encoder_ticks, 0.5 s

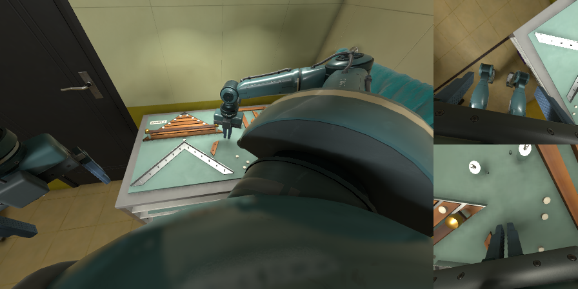R joints 62 92 -81 113 83 -72 -91, 333 -450 46, 0 0 -100, -91 -40 0, 7. L joints 100 22 -83 113 -77 96 -89, 351 31 237, 0 0 -100, 0 -100 0, 110. Torso joints 265. Base. Head -51 48. Camera 78 -61 503, 42 -52 -75, -78 -63 0
2749,3090,1127,3332,2988,1231,1009,7,3190,2304,1103,3329,1173,3144,1040,110,265,0,0,2048,1467,2597

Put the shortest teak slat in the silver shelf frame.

2758,2996,1160,3399,2950,1160,1146,37,3190,2304,1103,3329,1173,3144,1040,110,265,0,0,2048,1467,2597
